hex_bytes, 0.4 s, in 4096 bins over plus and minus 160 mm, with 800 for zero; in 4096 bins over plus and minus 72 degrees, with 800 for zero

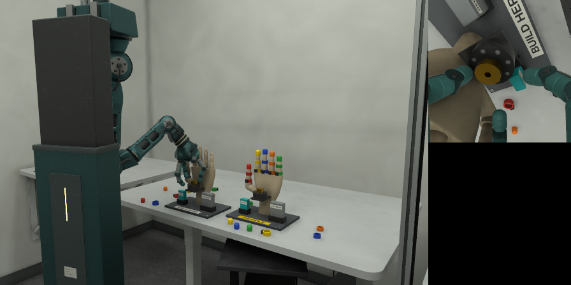R -102 337 1370, 5 97 23, -99 2 15, 63, tips 0 -43 153, 33 19 152, -33 19 153. Base. Camera 459, 0 14 99, 100 0 0

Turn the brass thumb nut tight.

94C85A7B080080080098780084B7EF800800800800800800800800800
